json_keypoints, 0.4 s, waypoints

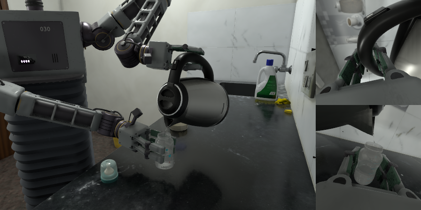R 570 373 82, 79 60 -13, 60 -80 -1, 52. L 516 494 327, 65 75 -7, 13 -21 -97, 32. Camera 1088 192 377, -91 29 -29, 31 95 -3
{"right": {"points": [475.6, 300.5, 97.6, 548.6, 401.3, 82.6, 592.2, 343.9, 82.2]}, "left": {"points": [437.1, 403.2, 335.4, 519.0, 488.2, 301.6, 512.1, 499.1, 351.6]}}

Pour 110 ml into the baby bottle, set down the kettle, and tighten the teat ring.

{"right": {"points": [475.4, 300.4, 98.0, 551.4, 397.1, 83.0, 588.9, 347.7, 82.6]}, "left": {"points": [436.8, 402.8, 336.9, 517.9, 489.1, 308.2, 512.4, 497.6, 349.0]}}
